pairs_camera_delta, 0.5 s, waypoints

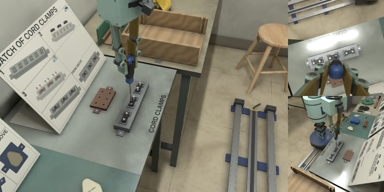R -50 -101 822, 0 70 72, -66 54 -52, 32. Camera 726, 0 -70 -71

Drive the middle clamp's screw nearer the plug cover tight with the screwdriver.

position x=-2 y=-3 z=-7 rotation rx=+0.1 ry=-26.8 rz=-27.3 grip=-32
